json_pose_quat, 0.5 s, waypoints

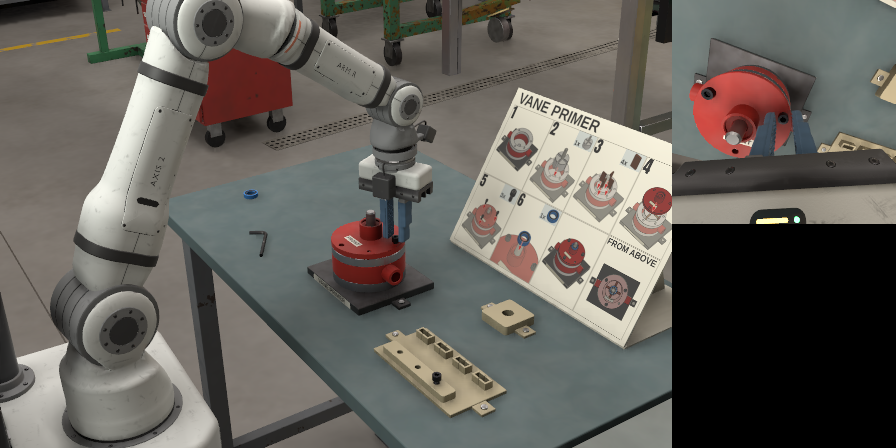R 556 79 956, 0 0 -100, 46 -89 0, 19. Camera -119 -1048 1632, 40 80 -45, 88 -47 -4
{"arm": {"position": [0.556, 0.079, 0.956], "rotation": [0.001, 0.971, 0.239, 0.000], "gripper": 0.019}}

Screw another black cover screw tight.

{"arm": {"position": [0.555, 0.080, 0.956], "rotation": [0.000, 0.694, 0.720, 0.000]}}
